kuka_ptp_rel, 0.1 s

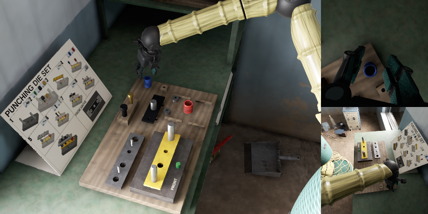R joints 139 40 27 91 -74 -61 -106, 853 -447 94, 27 -24 -93, -66 -75 0, 50. Torso joints 493. Camera 354 596 1080, 27 -64 -72, -93 -37 -1

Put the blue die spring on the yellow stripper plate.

PTP_REL {A1 -0.47, A2 -0.19, A3 -0.28, A4 0.39, A5 -0.34, A6 0.75, A7 0.68}
